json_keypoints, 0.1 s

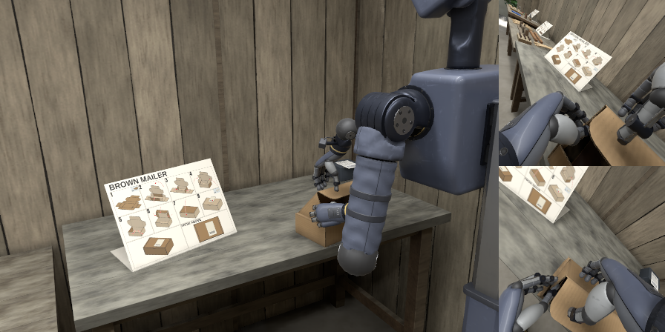R 493 33 1000, -18 -3 -98, 97 15 -18, 60, tips 15 9 124, 21 84 125, 4 84 126, -13 85 122, -27 87 109. L 482 77 928, 85 -34 -40, -38 -93 0, 1, tips 15 -38 125, 21 -54 126, 4 -52 125, -12 -54 121, -27 -50 109. Base. Camera -601 947 1522, 84 -46 -30, -50 -87 -4
{"right": {"points": [514.4, 36.4, 1118.3, 453.6, 27.1, 1007.7, 531.7, 38.8, 992.9], "thumb": [15.3, 8.7, 124.4], "index": [21.5, 84.4, 125.3], "middle": [4.0, 83.7, 125.6], "ring": [-12.6, 84.7, 121.7], "little": [-27.5, 86.8, 108.8]}, "left": {"points": [380.5, 117.9, 976.6, 478.2, 67.1, 928.0, 486.0, 86.1, 928.0], "thumb": [15.3, -37.6, 124.6], "index": [21.5, -53.8, 125.5], "middle": [4.3, -52.4, 125.0], "ring": [-11.9, -53.8, 121.0], "little": [-27.1, -50.4, 109.1]}, "base": [0.0, 0.0, 0.000]}

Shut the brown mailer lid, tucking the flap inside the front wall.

{"right": {"points": [516.7, 35.6, 1112.9, 454.5, 25.8, 1003.1, 532.4, 37.5, 987.3], "thumb": [15.4, 8.8, 124.4], "index": [21.5, 84.6, 125.3], "middle": [4.1, 83.6, 125.6], "ring": [-12.6, 84.9, 121.7], "little": [-27.5, 86.2, 108.8]}, "left": {"points": [380.8, 117.7, 975.9, 478.4, 66.8, 927.1, 486.0, 85.2, 927.1], "thumb": [13.3, -60.6, 114.1], "index": [19.5, -37.8, 118.0], "middle": [4.3, -47.4, 122.0], "ring": [-11.9, -52.3, 120.5], "little": [-27.1, -50.9, 109.1]}}
